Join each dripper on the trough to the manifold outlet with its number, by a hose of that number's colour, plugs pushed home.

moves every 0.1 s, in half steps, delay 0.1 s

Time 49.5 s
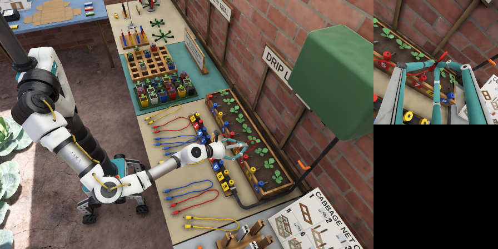C552 R566738399590529533537490408007t500486698i505506697m495507697e417711340

R522568500509508485500
R508554501
R502536504t500514495i488490494m509490495
hold
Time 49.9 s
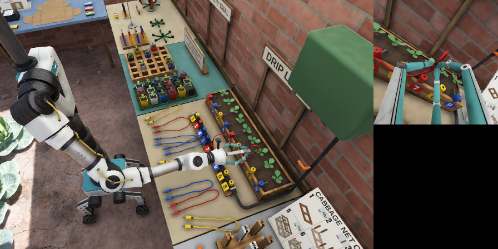C552 R569747398592522531534492406007t500486698i505506697m495507697e414722355

hold
hold
hold
hold
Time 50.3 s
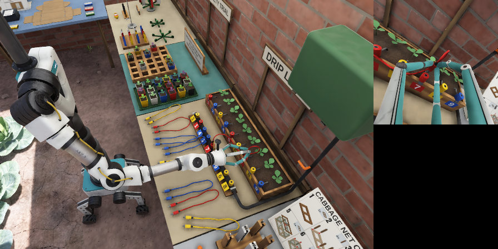C552 R569748398593522531533492406008t500486698i505506697m495507697e414723357

hold
hold
R498494502
hold
hold
R498496500
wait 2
R498500502498498500500
R498504502496498498500
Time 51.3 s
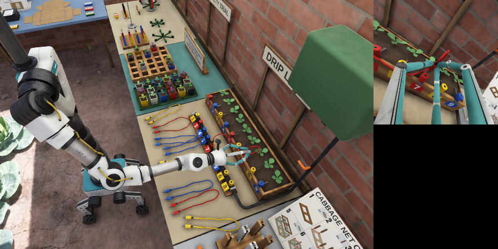C552 R569748398593522531533492406008t500486698i505506697m495507697e414723357

R496510500492496499500
R494516503490496499500
R494518501490496499500
R496518502
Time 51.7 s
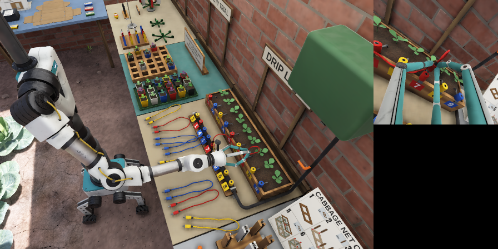C552 R569751398592523532535487407008t500486698i505506697m495507697e414723357

R498516502
R498510502498500500500
hold
hold
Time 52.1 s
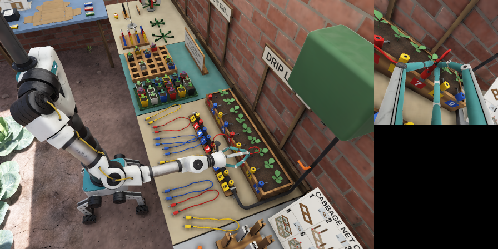C552 R569753398592523532536486408008t500486698i505506697m495507697e414724358

Rt500517495i485488493m511488494
R498502502t500521492i480485489m517484491
R498506500t500526490i474481485m523481487
R498512500t500527489i473481484m524481486
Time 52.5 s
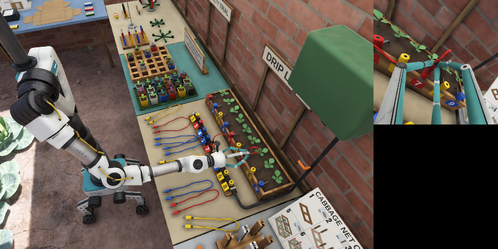C552 R569753398592523532536486408007t500486699i505506697m496507697e414724358

R498520498m523481487
R498530496m522481487
R495538494
R495542492
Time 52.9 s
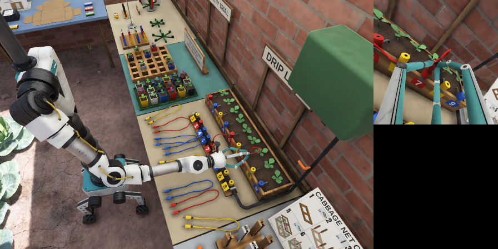C552 R569754398592522532536486408007t500486698i506506697m497507696e414724361

R495542490
R497544488m522482486
R497542486
R496540484
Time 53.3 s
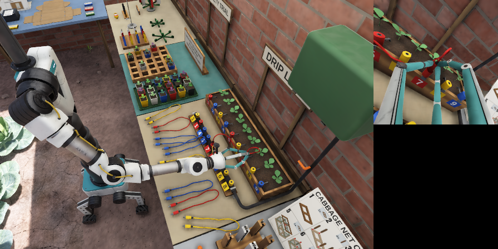C552 R569755398592521533536486408008t500486698i509506698m500507695e414725363

hold
hold
R497522490
R497514494t500521493i476486489m514486492
R498504498t500507498i492495497m505495498
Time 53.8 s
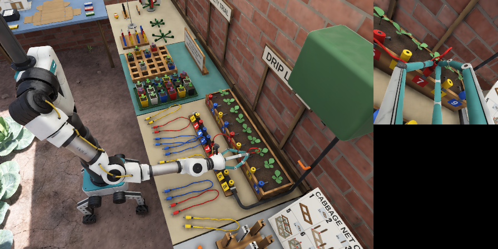C552 R569756398592521533536486408008t500486698i509506698m501507695e414725363

R498498502t500499500i501500500m499500500
R498496502t500499500i501500500m499501500
Rt500499500i500501500m498501500
Rt500499499i501501499m497501500
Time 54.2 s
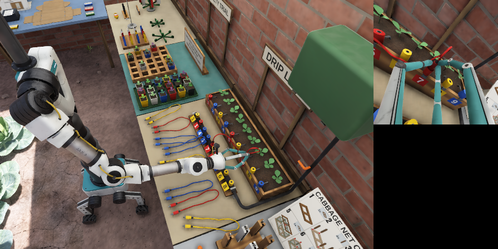C552 R569757398592523532536486408013t500483699i512507699m500508695e414725361

Rt500495500i505503500m492503501
Rt500492500i507504501m486504503
Rt500494501i506503501m486503503
Rt500499501m490501503
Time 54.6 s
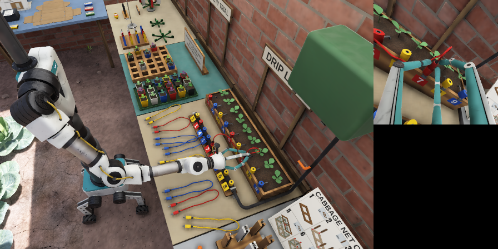C552 R569756398592523532535486408028t500476699i518510699m488511697e414725361

Ri502501500m495500501
R496496500m497500501
R488494497
R475490493
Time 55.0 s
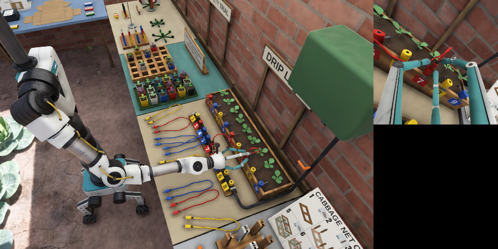C552 R569756398592523532535486408034t500476700i520512699m480512700e413725360

R454482487498500504500
R433472479497502510500
R415460475496502521500e466440349
R403452472495504531500e483394321
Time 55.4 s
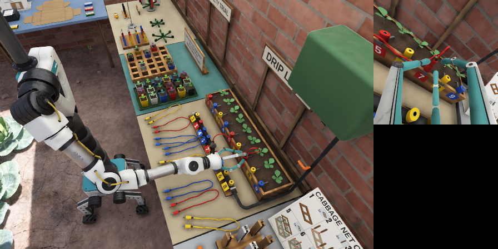C552 R561753395591527531535486407034t500476700i520512699m480512700e408723348

R394450471492506541500e499354317
R388452469491508549500
R384454466489508553500
R384456466488508556500
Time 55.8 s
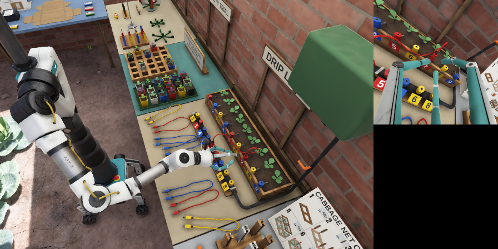C552 R545746390584547526534490407034t500476700i520512699m480512700e408702322

R384460472488506558500
R387468481488506558500
R387482496488506556500
R386500510488506556500e517446488
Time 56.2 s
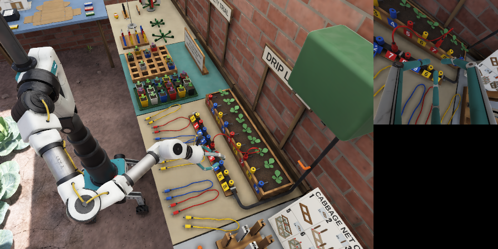C552 R527743385568571519532494406034t500476700i520512699m480512700e409685312

R388516522488506556500
R390524527488506556500
R391530531488508556500
R393532531487508554500
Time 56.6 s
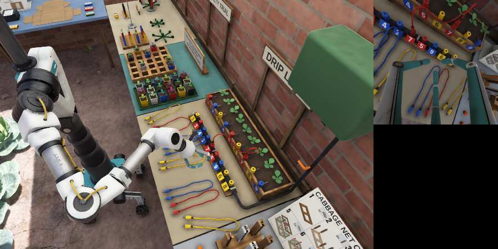C552 R509748387545588512530497405034t500476700i520512699m480512700e412681313

R393534531487508554500
R395538531487508554500
R397544531489508553500e536510535
R400550528489508553500
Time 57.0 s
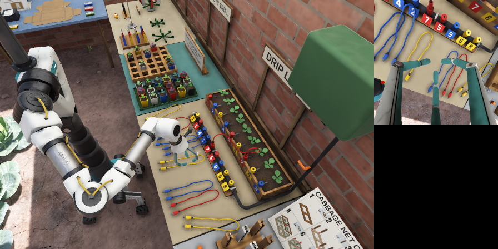C552 R491754391520598504527499404034t500476700i520512699m480512700e418683318

R402554528489508553500
R404558528489508553500
R410564525489506549500
R420566522490506543500
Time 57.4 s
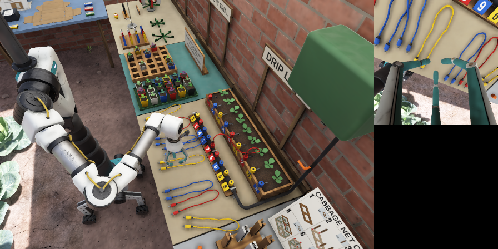C552 R475764394492600498523500403034t500476700i520512699m480512700e422686325

R437568517491504533500
R455566511494504523500
R472556505
R484544502
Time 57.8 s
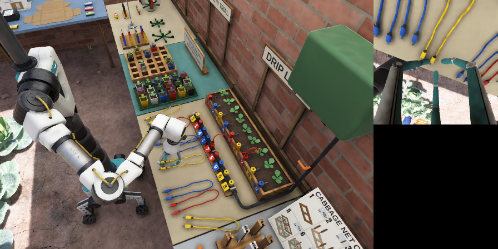C552 R466774396477597495521500402034t500476700i520512699m480512700e424691330

hold
R496512502
hold
hold
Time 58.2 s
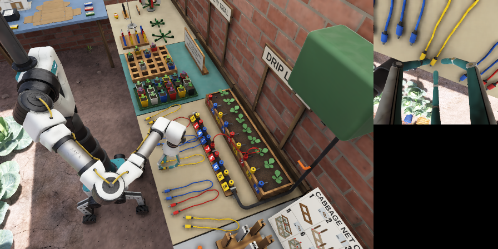C552 R465777396476597495521500402034t500476700i520512699m480512700e424693330

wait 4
R498498500
R498500500
hold
hold
R498498502
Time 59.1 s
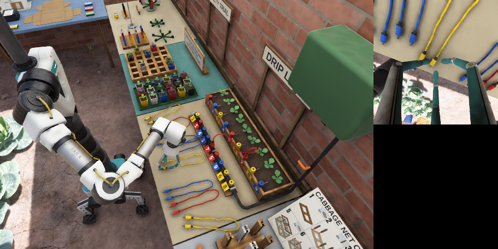C552 R465778396476597495521500402034t500476700i520512699m480512700e423693330

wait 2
R496504502
R494512501500498500500
R492526501
R490534499
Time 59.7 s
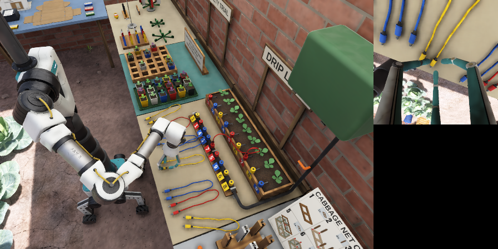C552 R465780396476597495521500402034t500476700i520512699m480512700e423694331

R488538499500498500500
R488534499e494506499
R492528499
R494520499
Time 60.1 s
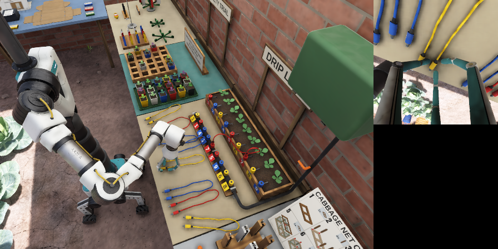C552 R463785396476597495522500402034t500476700i520512699m480512700e422695331

hold
Ri502501502
hold
R492506501t500506500i499499502m505497500
hold
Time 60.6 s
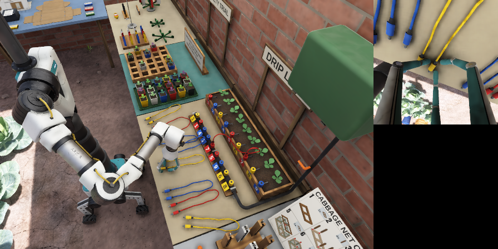C552 R464786396477597495522500402031t500477700i518510698m480511700e422695331

Rt500506500i499499502m505497500
Rt500506500i499499502m505497500
Rt500506500i499499502m505497500
Rt500500499i499499502m500499500
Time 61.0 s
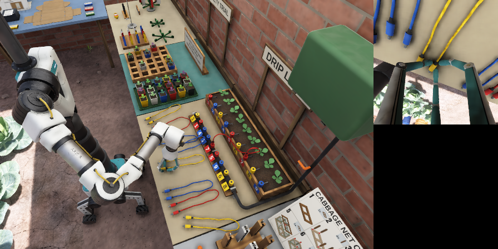C552 R463786396477597495522500402018t500485700i513508698m486509700e422695331

Ri499499501
Ri498498501
hold
Ri503501501m502499499
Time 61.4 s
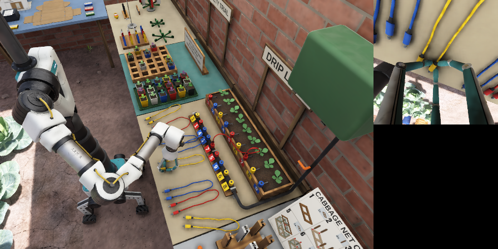C552 R463786395477597495522500402016t500483699i509506698m486508700e422695331

Rt500508498i495496498m511494496
Rt500516495i486491494m520488492
Rt500521492i478486490m523485489
R496502500500500500500i481486490m516486491
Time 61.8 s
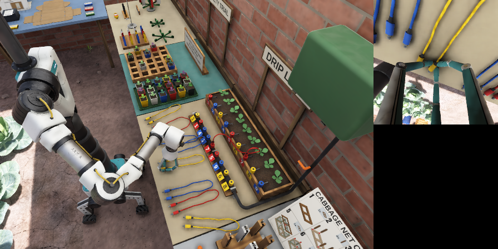C552 R463787396477597495522500402008t500485699i506505697m495507697e422696331

Rm513485493
Rt500519493i483486491m512485493
Ri483485491
hold
Rm511484493
hold
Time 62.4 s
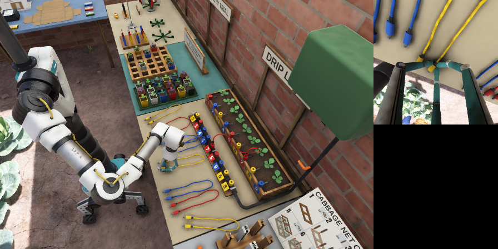C552 R463787396477597495522500403007t500485698i505505697m495506697e422696331

Ri484484491m511483493
R496496500
R496488502
R498474502500500498500i485484491m510483493
